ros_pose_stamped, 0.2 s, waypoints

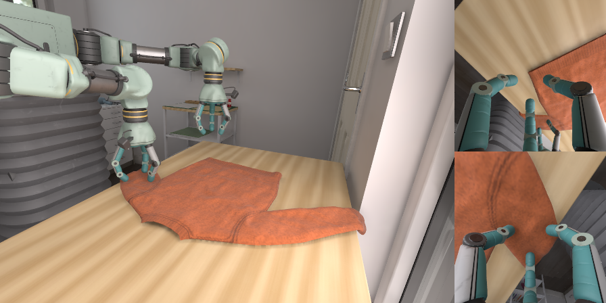R 408 68 777, 0 0 -100, -100 4 0, 60, tips 0 -38 146, 33 19 147, -33 19 147. L 499 310 871, 0 0 -100, 100 0 0, 49, tips 0 33 147, 28 -16 147, -28 -16 147. Base. Camera 869 -364 1050, -39 86 -32, 90 43 5
right_pose: {position: {x: 0.4083, y: 0.0683, z: 0.7768}, orientation: {x: -0.694, y: 0.720, z: 0.001, w: 0.001}}
right_gripper: {position: 0.0599}
right_thumb: {thumb_x: 0.0000, thumb_y: -0.0376, thumb_z: 0.1463}
right_index: {index_x: 0.0330, index_y: 0.0191, index_z: 0.1469}
right_middle: {middle_x: -0.0329, middle_y: 0.0191, middle_z: 0.1469}
left_pose: {position: {x: 0.4992, y: 0.3105, z: 0.8708}, orientation: {x: 0.708, y: 0.706, z: 0.001, w: 0.002}}
left_gripper: {position: 0.0493}
left_thumb: {thumb_x: 0.0000, thumb_y: 0.0331, thumb_z: 0.1470}
left_index: {index_x: 0.0280, index_y: -0.0164, index_z: 0.1469}
left_middle: {middle_x: -0.0280, middle_y: -0.0163, middle_z: 0.1469}
base: {forward: 0.0000, left: 0.0000, turn_left: 0.000}

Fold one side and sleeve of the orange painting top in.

right_pose: {position: {x: 0.4077, y: 0.0678, z: 0.7734}, orientation: {x: -0.692, y: 0.722, z: 0.000, w: 0.000}}
right_gripper: {position: 0.0603}
right_thumb: {thumb_x: 0.0000, thumb_y: -0.0380, thumb_z: 0.1467}
right_index: {index_x: 0.0333, index_y: 0.0193, index_z: 0.1470}
right_middle: {middle_x: -0.0329, middle_y: 0.0183, middle_z: 0.1459}
left_pose: {position: {x: 0.4992, y: 0.3106, z: 0.8707}, orientation: {x: 0.710, y: 0.705, z: 0.001, w: -0.002}}
left_gripper: {position: 0.0497}
left_index: {index_x: 0.0282, index_y: -0.0166, index_z: 0.1470}
left_middle: {middle_x: -0.0283, middle_y: -0.0166, middle_z: 0.1470}
